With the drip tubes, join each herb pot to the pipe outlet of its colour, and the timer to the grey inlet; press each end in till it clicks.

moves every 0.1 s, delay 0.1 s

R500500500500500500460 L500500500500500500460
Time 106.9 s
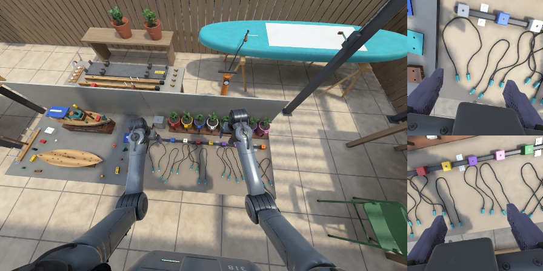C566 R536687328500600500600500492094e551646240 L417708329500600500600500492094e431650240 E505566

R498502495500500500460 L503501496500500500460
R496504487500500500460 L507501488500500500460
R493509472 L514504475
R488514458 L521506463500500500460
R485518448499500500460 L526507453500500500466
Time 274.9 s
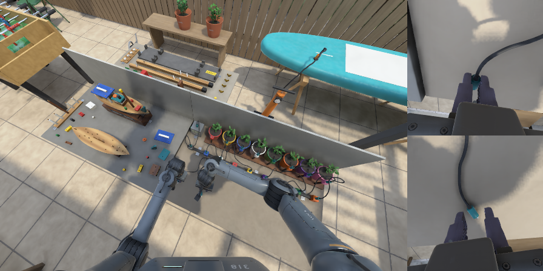C566 R498730261495598481596500472030e568642251 L459729275492598482592500460013e435656201 E500566

R500500501
R500500500500501500500 L501500500
hold
R500500500
R500500500500499500500
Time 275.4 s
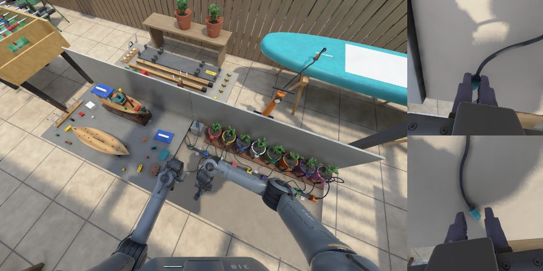C566 R497730261495598481596500471030e568642251 L459729275492598482592500460013e435656201 E500566

R498500499500495500500 L497500501
R495500497500490500500 L494500502
R493500497500488500500 L492500502
R494500497500489500500 L493500502
R496500498500493500500 L496500501
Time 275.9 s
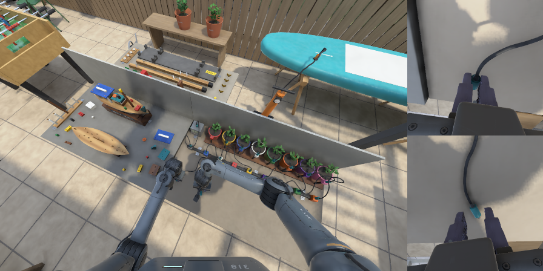C566 R495730260497598481599500485030e564641253 L456729276492598482592500460013e434656201 E500566

hold
R501500499
L500500500
R500501499499500500500
R499508495493499501500
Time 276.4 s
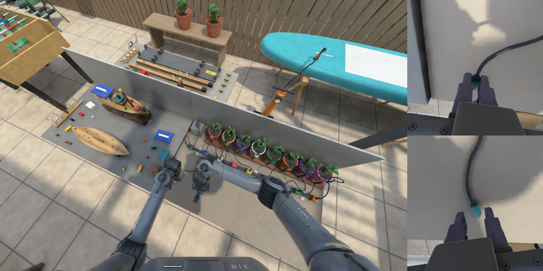C566 R495730260498598481599500489030e563641253 L456729276492598482592500460013e434656201 E500566

R499516491486498501500
R498520490483498501500
R498520492483498502500
R499515495486498502500
R501509497491499501500
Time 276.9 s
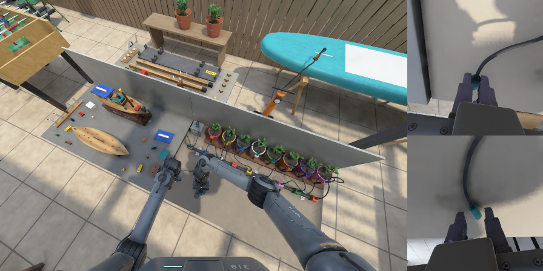C566 R494739255497589455600500493030e548639255 L456729276492598482592500460013e434656201 E500566

R501505499496499500500
R501504500
hold
hold
R500501500500500500470
hold
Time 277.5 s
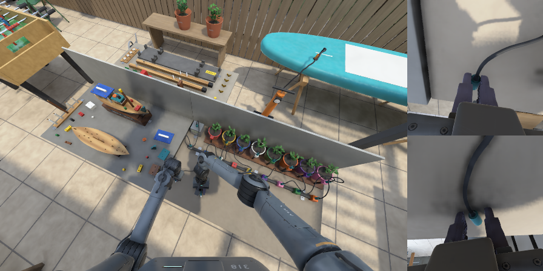C566 R494741255497586450600500494030e543638255 L456729276492598482592500460013e434656201 E500566

hold
hold
hold
hold
hold
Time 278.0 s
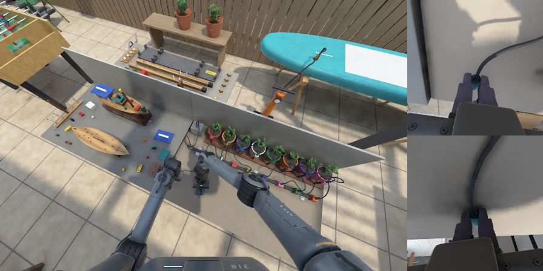C566 R494741255497586450600500494013e543638255 L456729276492598482592500460013e434656201 E500566

hold
R504494503506499500500 L504490505504500498500
R509485508512498501500 L510480512509500496500
R518479513516498502500e558505500 L518475519512500495500
R522477517518497503500 L523473526514500495500
R526476521521496503500 L526472532515499494500
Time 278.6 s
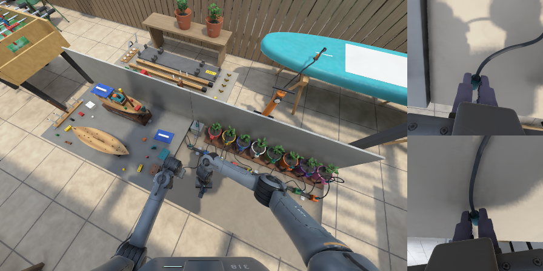C566 R501732260496596471600503499013e566640255 L463719284499600499592500460013e434655199 E500566

R530476524524496503500 L531472537517499492500
R535477527526496503500 L536474541519500491500
R538479529526495503500 L538475543520500492500
R536483528525495503500 L536478542519500492500
R532487526523496503500e553472490 L533483538517500493500
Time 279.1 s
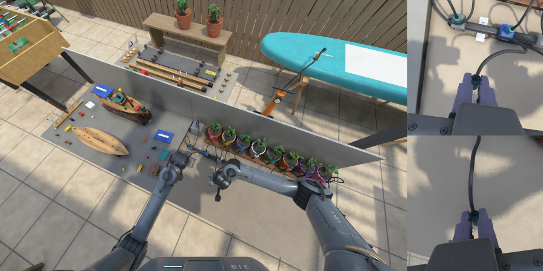C566 R520721275492598517599507510013e599632249 L482705306514593533592500461013e433656207 E500566

R530489523521496503500e545469494 L530487534515500493500
R529491523520496503500 L528489533514500494500
R528494523519497503500 L528492532514500494500
R528496523519497503500 L527493532514499494500
R529499524520496503500e513493490 L528495533515499494500
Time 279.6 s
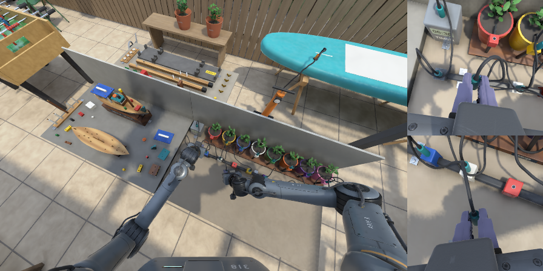C566 R536717287485585550598506518013e618618246 L498699324523579557592500462013e434655218 E500566

R531502525523496503500e507503485 L531498535516500493500
R529505523525496503500 L529503532517500493500
R523509520526495502500 L524507528518500492500
R515510514523496502500 L517509520516500493500
R506508507516497502500 L509509511510500496500
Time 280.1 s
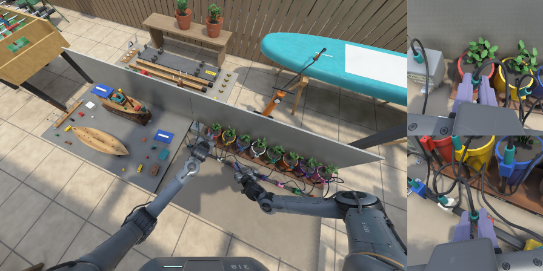C566 R550720298477556580596501527013e617625239 L512701341532554578592500462013e441653227 E500566

R501505503508498501500 L504506504505500498500
L502503502
R499501501
hold
hold
hold
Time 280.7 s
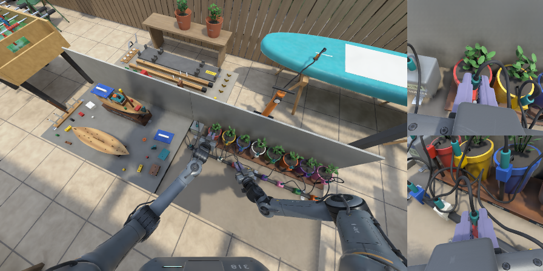C566 R551721299475550583596500529013e614628238 L513703342533550580592500462013e443653228 E500566

hold
R499500500
hold
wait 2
R500505500 L500506500
R500510500 L499511500
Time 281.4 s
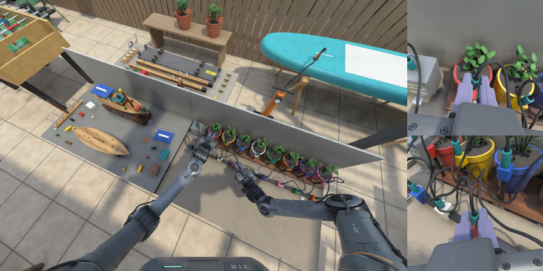C566 R550722299475550583596500529013e614628238 L513704342533550580592500462013e443653228 E500566

R500511499 L499511500
R500509500 L500510500
R500507501 L500507500
R501505500e495503503 L500505500
R500505499 L500504500
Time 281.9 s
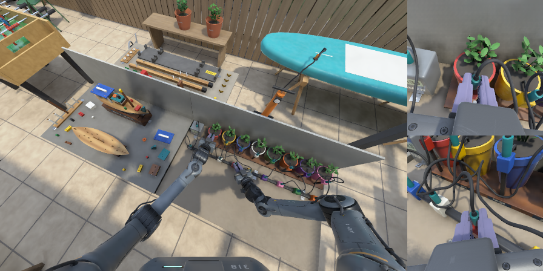C566 R551726299475550583596500529013e611631238 L513709342533550580592500462013e444652229 E500566

R500505500 L500505500
R501508498499500499500 L499508497499500501500
R501511495498500499500 L498511495498500501500
R501514492497500499500 L497515492496500501500
R501517490495500498500 L495519489
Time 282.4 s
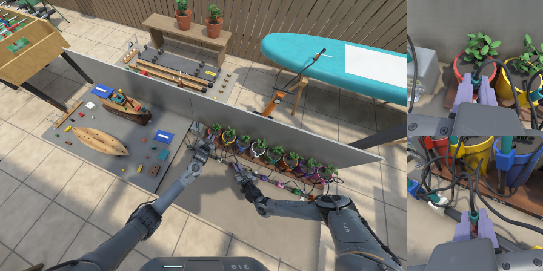C566 R551728299475548584596501528013e609633237 L513710342533549580592500462013e444652228 E500566

R502520488494500497500 L494522487495500502500
R502523486 L494523485494500503500
R502521488 L494523487
R501517490 L495521489495500503500
R500509494496500498500 L497512494497500502500
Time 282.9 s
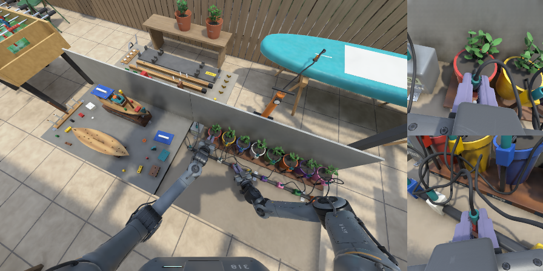C566 R551730298475548584596501528013e608634236 L513711341534548581592500462013e445653228 E500566

R500501498498500498500 L500503498498500501500
R499499499 L500501499
L500501500
hold
hold
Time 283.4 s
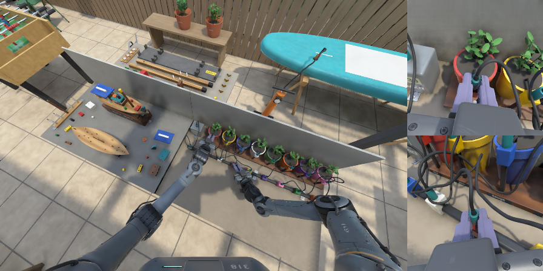C566 R551729299476550583596499528013e609633237 L513711342533550580592500462013e445652229 E500566

R500499499500499501517 L500501499500500500517
hold
R500499499500500500500
hold
hold
